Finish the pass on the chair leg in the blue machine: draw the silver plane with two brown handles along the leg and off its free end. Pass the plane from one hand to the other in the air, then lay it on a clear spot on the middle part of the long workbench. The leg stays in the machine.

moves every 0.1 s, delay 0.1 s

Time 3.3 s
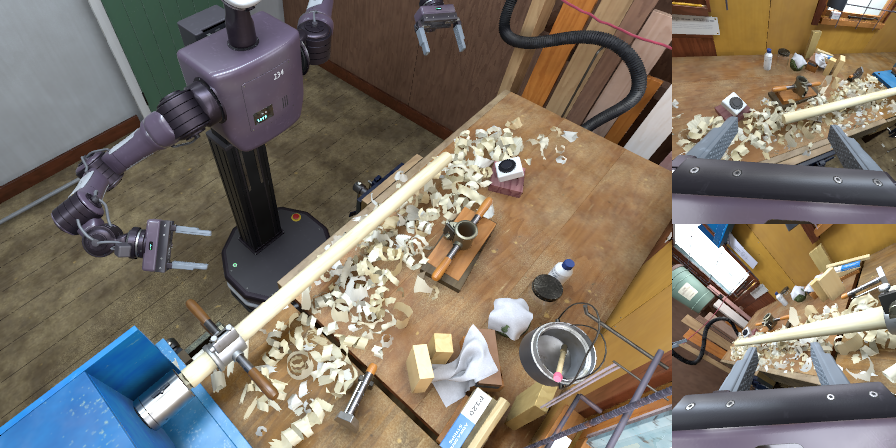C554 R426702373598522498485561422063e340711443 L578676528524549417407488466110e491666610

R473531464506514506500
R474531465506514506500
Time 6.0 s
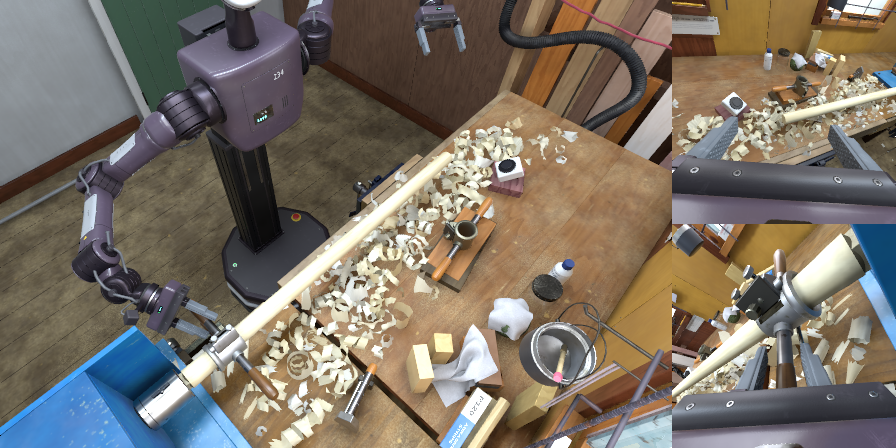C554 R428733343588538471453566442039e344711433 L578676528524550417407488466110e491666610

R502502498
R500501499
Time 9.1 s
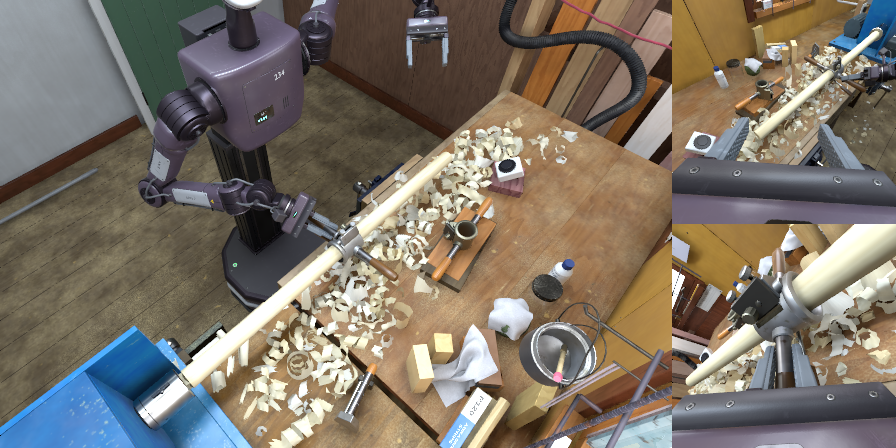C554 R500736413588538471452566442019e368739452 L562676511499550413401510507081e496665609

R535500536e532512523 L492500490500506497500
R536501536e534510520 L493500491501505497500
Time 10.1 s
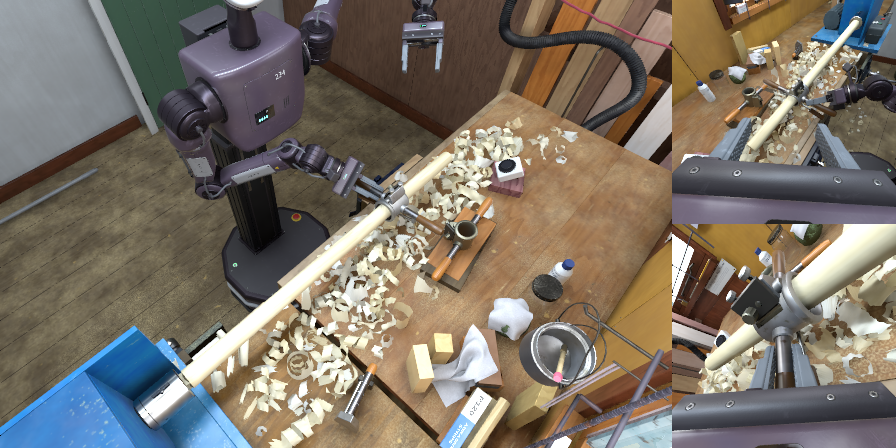C554 R532737446588538472453566442019e401748466 L558676505491551414404517520078e500664609

R500499498
L500500498
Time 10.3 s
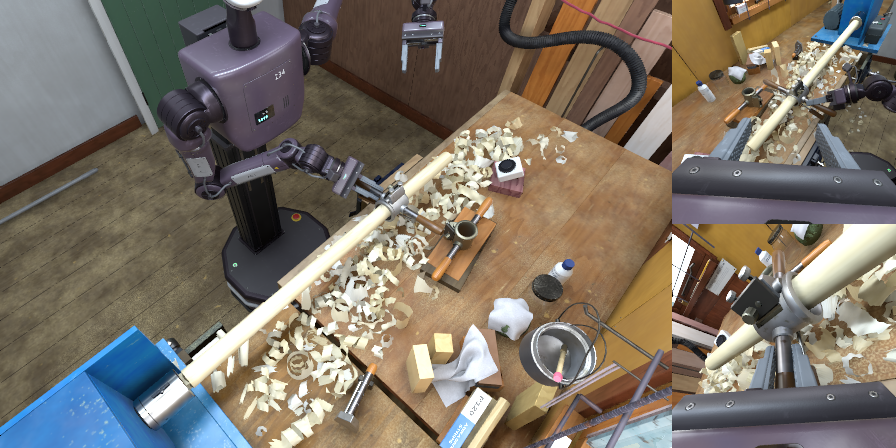C554 R531737446588538472453566442019e401748466 L557676505492551414404518520078e500664609

hold
R500498498
hold
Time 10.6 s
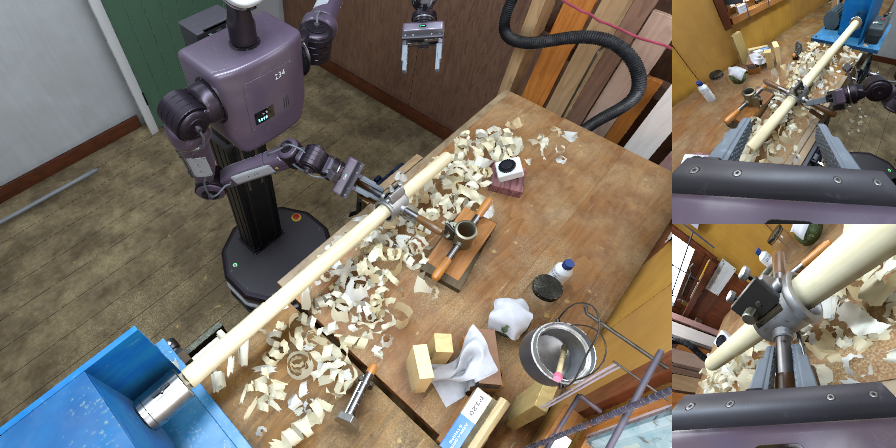C554 R532737446588538472453566442019e401748466 L557676505492551414404517520078e500664609

hold
Re500501488
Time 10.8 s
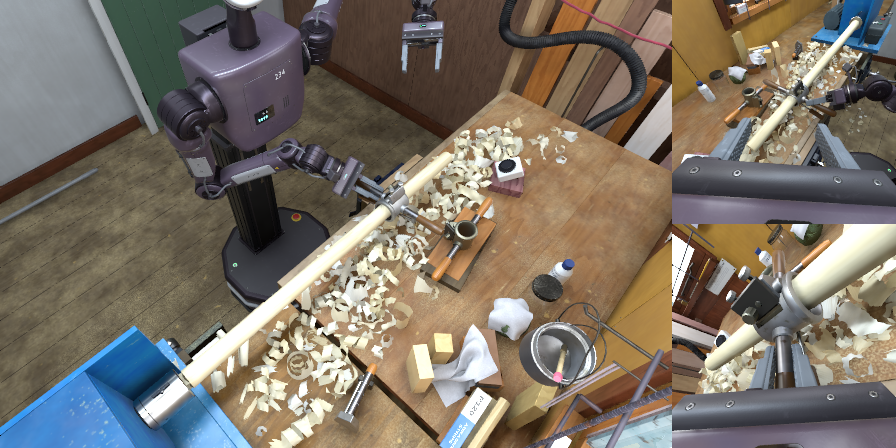C554 R532737446588538472453566442019e402748466 L557676505492551414404517520078e500664609

Re501503469
R499498498e503502458
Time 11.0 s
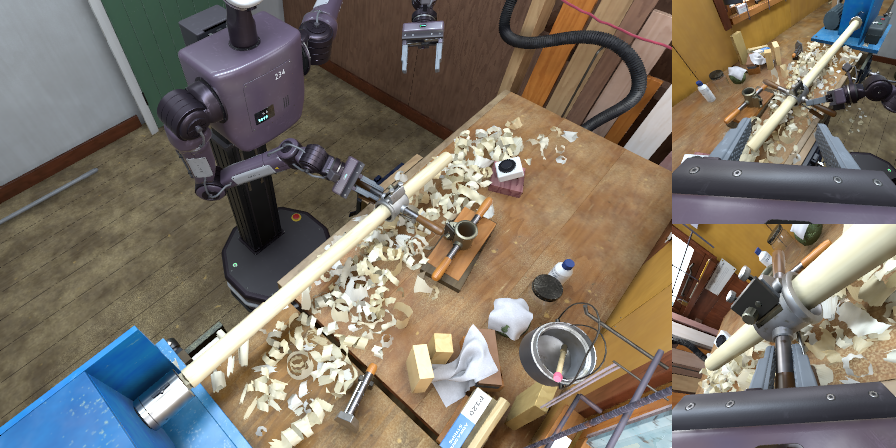C554 R532737446588538472453566442019e402748464 L557676505492551414404517520078e500664609

Re506500456
Re507497456
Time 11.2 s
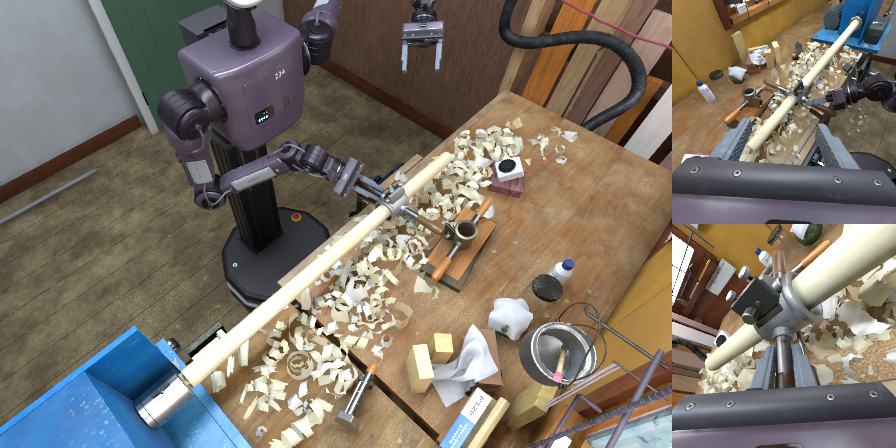C554 R532737446588538472453566442019e402749455 L557676505492551414404517520078e500664609

Re509494457
Re510492459
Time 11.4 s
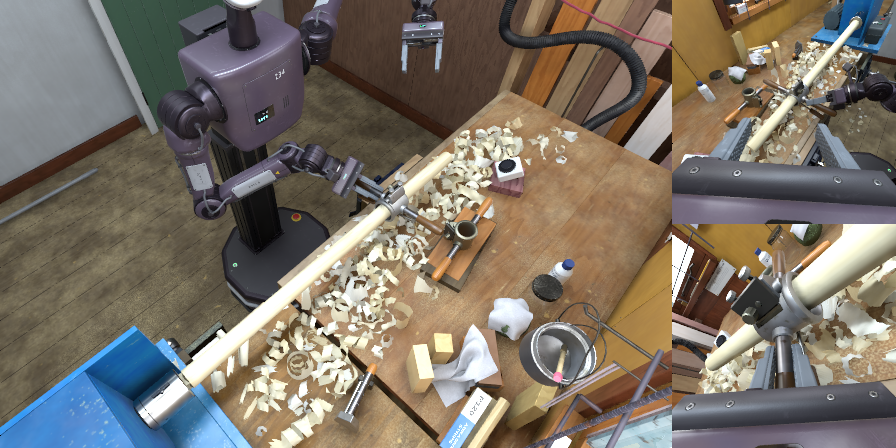C554 R531737446588538472453566442019e404748445 L557676505492551414404518520078e500664609

R500499498e511490461
Re513487463
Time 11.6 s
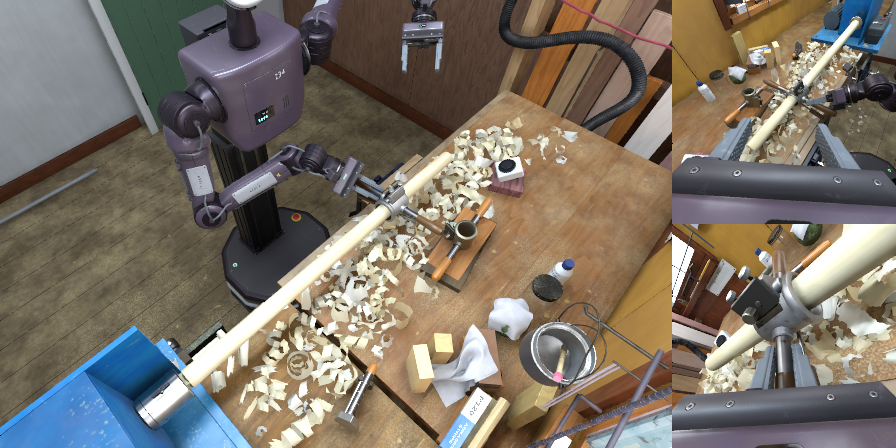C554 R532737446588538472453566442019e406746436 L557676505492551414404517520078e500664609

Re514485464
Re515483466
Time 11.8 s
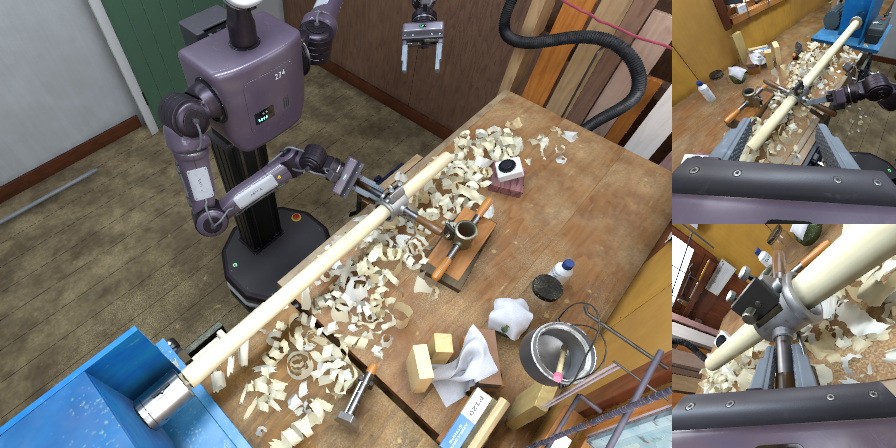C554 R531737446588538472453566442019e409743427 L557676505492551414404517520078e500664609

Re515481469
R501499499e517481474
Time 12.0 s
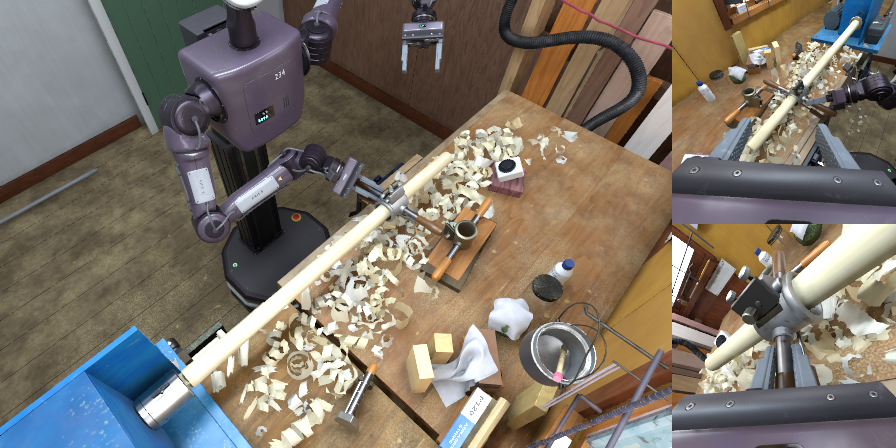C554 R531737446588538472453566442019e412740420 L557676505492551414404517520078e500664609

R508497506e522490490
R517496515e528500508
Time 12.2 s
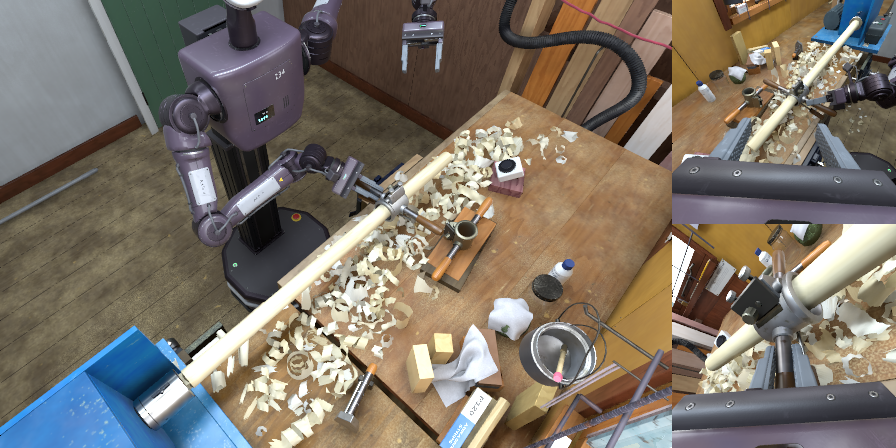C554 R532737446588538472453566442019e415735414 L557676505492551414404517520078e500664609

R526496525499499498500e535503519
R531498530
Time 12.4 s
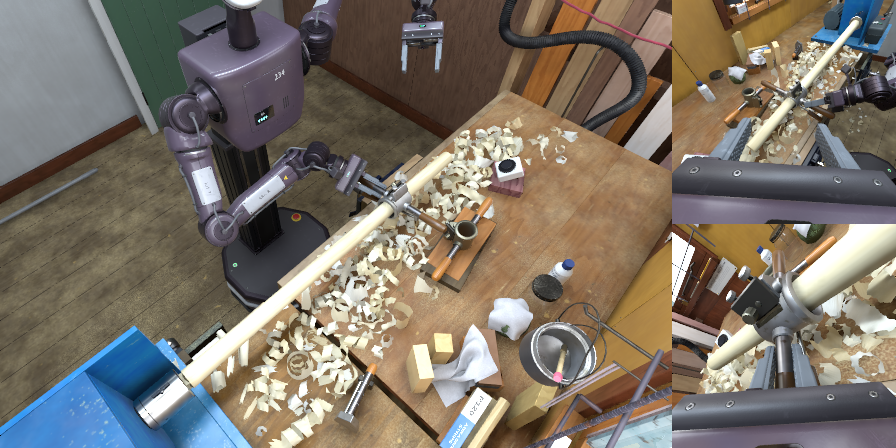C554 R537736451588538472453566442019e425736418 L557676505492551414404518520078e500664609

R534499533
R535499534499499499500
